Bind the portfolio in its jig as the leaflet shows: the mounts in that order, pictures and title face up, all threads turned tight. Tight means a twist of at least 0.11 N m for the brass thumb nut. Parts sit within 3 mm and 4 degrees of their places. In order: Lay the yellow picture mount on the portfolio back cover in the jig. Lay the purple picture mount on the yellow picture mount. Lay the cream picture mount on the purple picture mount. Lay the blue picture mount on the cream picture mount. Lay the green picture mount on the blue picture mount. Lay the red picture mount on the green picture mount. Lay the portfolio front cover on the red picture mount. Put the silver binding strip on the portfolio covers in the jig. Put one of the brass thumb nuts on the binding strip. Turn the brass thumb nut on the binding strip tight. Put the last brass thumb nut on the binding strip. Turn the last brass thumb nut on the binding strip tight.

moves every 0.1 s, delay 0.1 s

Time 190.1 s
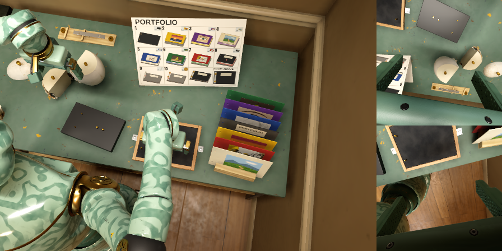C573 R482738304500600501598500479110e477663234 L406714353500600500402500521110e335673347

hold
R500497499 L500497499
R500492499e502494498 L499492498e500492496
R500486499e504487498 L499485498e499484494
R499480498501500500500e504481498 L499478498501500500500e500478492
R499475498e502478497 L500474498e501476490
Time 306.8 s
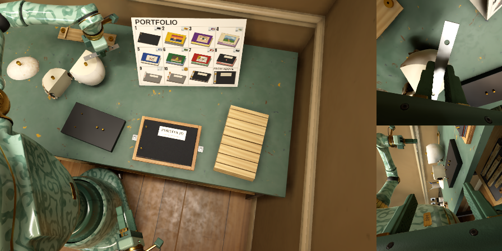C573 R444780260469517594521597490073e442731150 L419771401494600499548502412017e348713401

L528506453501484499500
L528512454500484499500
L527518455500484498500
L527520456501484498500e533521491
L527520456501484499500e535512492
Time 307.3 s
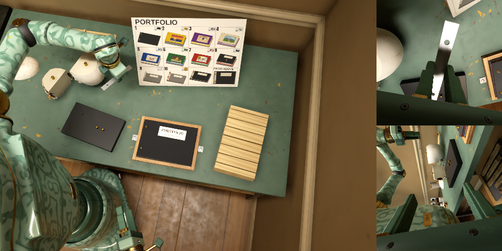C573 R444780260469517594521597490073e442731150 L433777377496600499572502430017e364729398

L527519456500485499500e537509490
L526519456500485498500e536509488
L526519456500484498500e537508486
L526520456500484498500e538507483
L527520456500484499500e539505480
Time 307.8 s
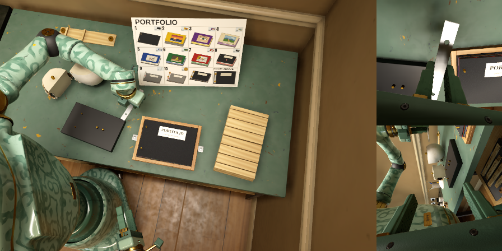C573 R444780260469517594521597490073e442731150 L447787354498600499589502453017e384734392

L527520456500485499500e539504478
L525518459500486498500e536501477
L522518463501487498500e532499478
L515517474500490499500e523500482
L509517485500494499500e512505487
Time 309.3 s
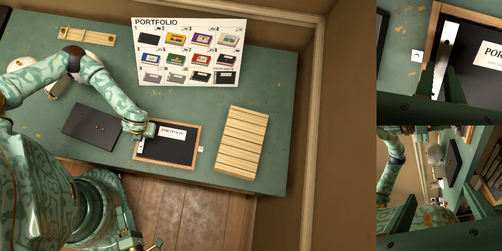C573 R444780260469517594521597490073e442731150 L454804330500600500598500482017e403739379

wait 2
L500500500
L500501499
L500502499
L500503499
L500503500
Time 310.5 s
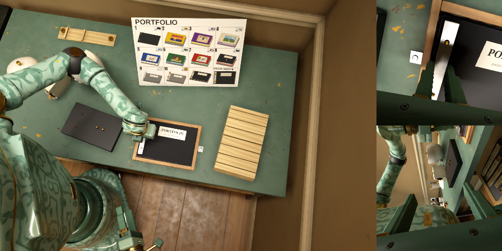C573 R444780260469517594521597490073e442731150 L455807329500600500598500482017e402740379

L499500500e500500500
hold
hold
hold
hold
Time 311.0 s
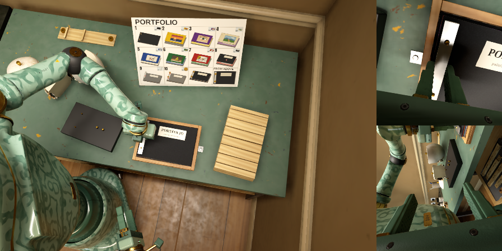C573 R444780260469517594521597490073e442731150 L455807329500600500598500482017e402740379

hold
L499500500501500500517
hold
L500500500500500500500
hold
L500494500
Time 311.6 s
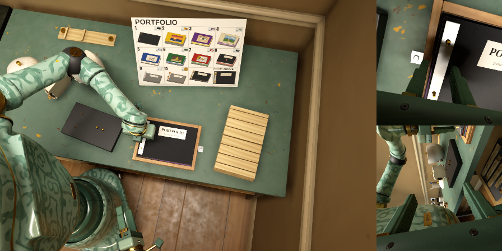C573 R444780260469517594521597490073e442731150 L454807329500600501598500482034e402740379

L500482500
L498471503500502500503
L493468511500506500500
L486472520500511500500
L481478528500515501500
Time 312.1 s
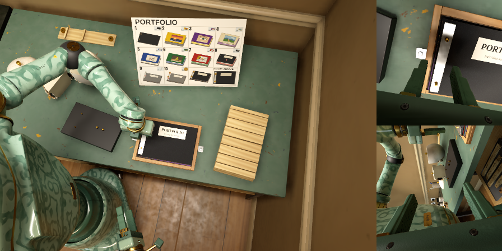C573 R444780260469517594521597490073e442731150 L453797331501600501598500478037e402735382

L478483533500518501500
L478485535500519500500
L477485536500519500500
L477484538500519501500
L478484539500519501500
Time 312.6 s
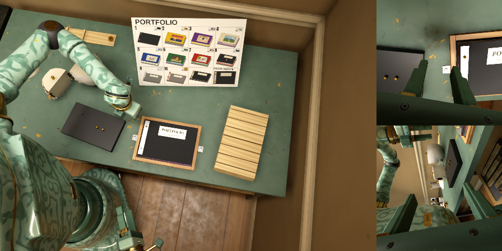C573 R444780260469517594521597490073e442731150 L442787348501600501586499449037e387724395

L479484540500518501500
L479484543500519501500
L479484546500519501500
L479485547500518500500
L480485549500518500500
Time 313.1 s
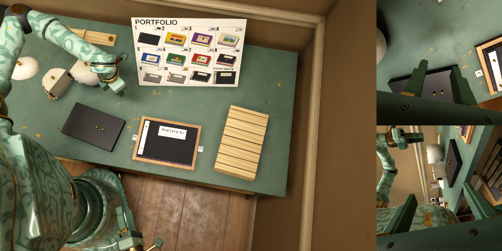C573 R444780260469517594521597490073e442731150 L431779370500600500563500422037e366713401

L481485550501519500500
L482485551501518500500
L482486551500517501500
L483488552500517501500
L484496553500517501500
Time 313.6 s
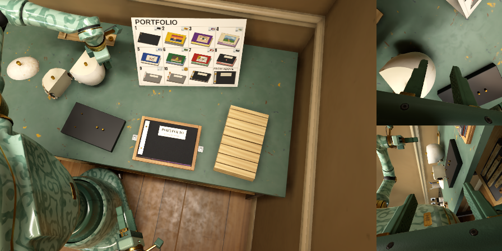C573 R444780260469517594521597490073e442731150 L421771397501600500535500406037e349707402

L485508552501517500500
L486520548501515500500
L487529544501514500500
L488536541501513500500
L489539539501512500500
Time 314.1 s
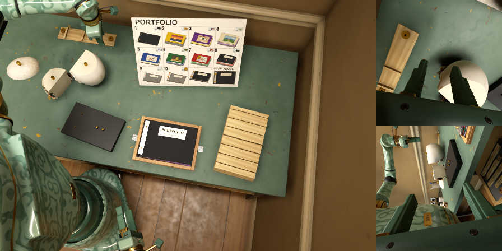C573 R444780260469517594521597490073e442731150 L414777423501600500508500400037e346707401

L490539538501511500500
L491537536501511500500
L492532531501509500500
L493525524501507500500
L496517515501505500500e515506500
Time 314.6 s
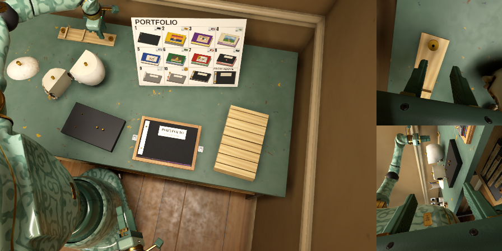C573 R444780260469517594521597489073e442731150 L409796442501600500488500401037e355713402

L498508507e508502500
hold
hold
hold
hold
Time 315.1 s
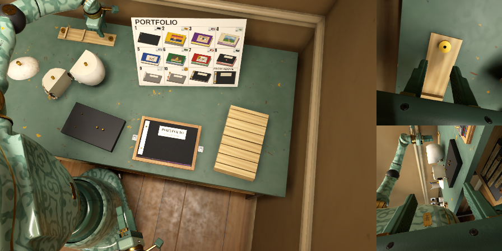C573 R444780260469517594521597490073e442731150 L408800446501600501484501401037e359715401

hold
L501500499
hold
hold
hold
L506507498
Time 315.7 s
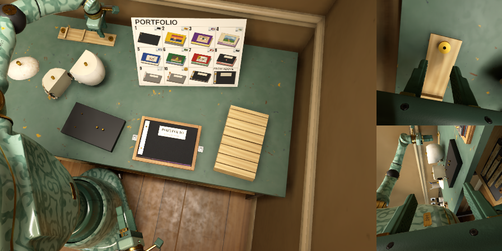C573 R444780260469517594521597490073e442731150 L408800446501600501484501401037e359715401

L512515496500500500497
L514520495
L512520496
L507517497
L503514499
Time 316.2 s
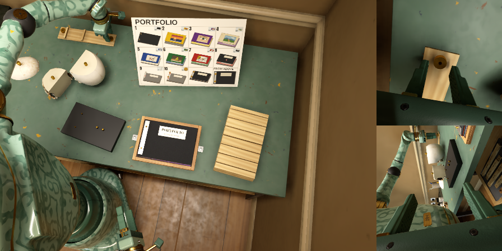C573 R444780260469517594521597490073e442731150 L413808445500600500484500401034e365720400

L500511500
L500508500500500500500
L500504500
L499503500
hold
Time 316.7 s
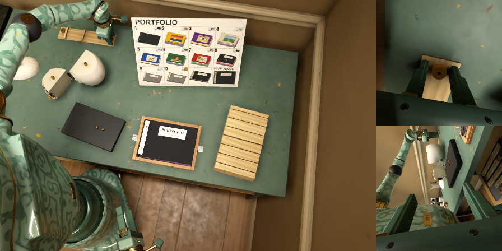C573 R444780260469517594521597490073e442731150 L414812444501600500484500401034e368723399

L499503500500500500479
hold
hold
hold
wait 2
L500490500
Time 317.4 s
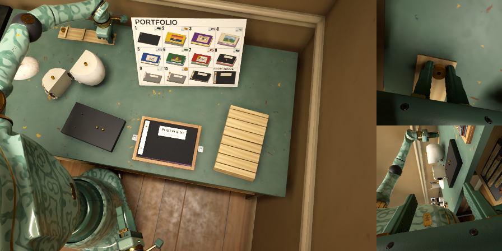C573 R444780260469517594521597490073e442731150 L414813444501600500484500401020e368723399

L500476500
L500463499
L500457496500499500500
L502453491500498500500
L503450487499496500500
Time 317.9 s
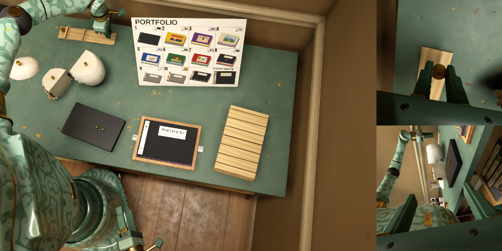C573 R444780260469517594521597490073e442731150 L414799444501600501484501401020e362716401

L503448484499495501500
L504449480499494501500
L508461469499491500500
L511473457499487500500
L513485449500484500500
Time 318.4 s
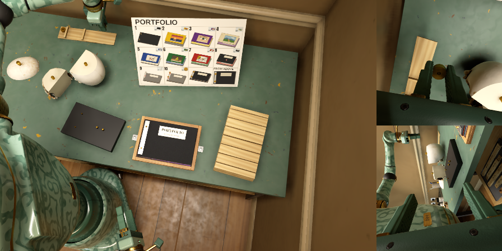C573 R444780260469517594521597490073e442731150 L416774434501600501495501400020e352707402

L514492445500483500500
L514500445499483500500
L515506444499482500500
L515512445499482500500
L516514445499482500500e520504502
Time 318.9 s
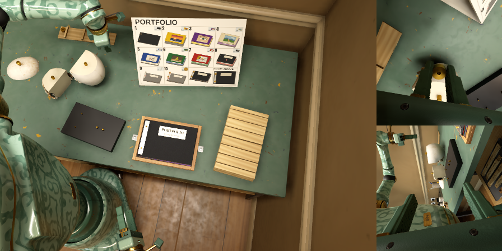C573 R444780260469517594521597490073e442731150 L423771406501600501524501403020e351707402

L516514447499481500500e524506501
L517513449499481500500
L517514450499481500500
L517514452500481499500
L518514454500481499500
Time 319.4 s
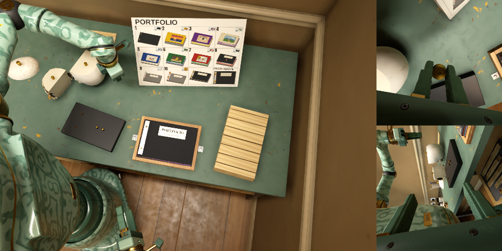C573 R444780260469517594521597490073e442731150 L432779379500600501555501417020e364711402

L519514456500481500500
L519514459500480500500
L519514462500481499500
L519514464500481499500
L520514465500481500500
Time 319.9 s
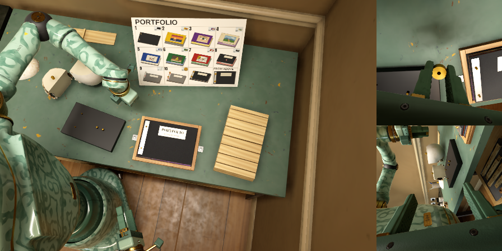C573 R444780260469517594521597490073e442731150 L442787357500600501581501441020e383720397

L521514466500481500500e532516481
L520514468500481499500e529515480
L519514470500482499500
L517515473500484499500
L512519482500489499500
